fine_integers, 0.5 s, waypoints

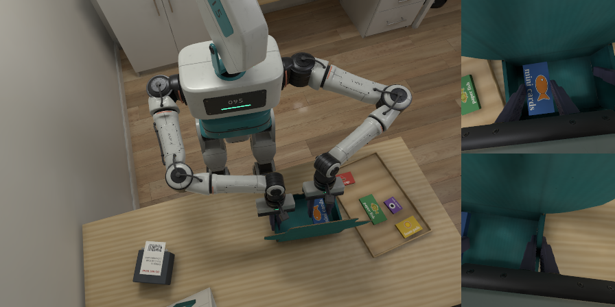R 496 83 36, 33 0 -94, 0 -100 0, 9. L 475 250 72, 34 0 -94, 0 -100 0, 57. Base. Camera 709 -34 1174, -43 -1 -90, 14 99 -7
49585,8310,3567,-30936,10,-5240,874,47514,24988,7241,-30900,-6,-5390,5674,0,0,0

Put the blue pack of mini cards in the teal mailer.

49567,8279,3314,-30890,33,-5450,45,47477,25125,2051,-30939,1,-5490,4710,-12,-9,1
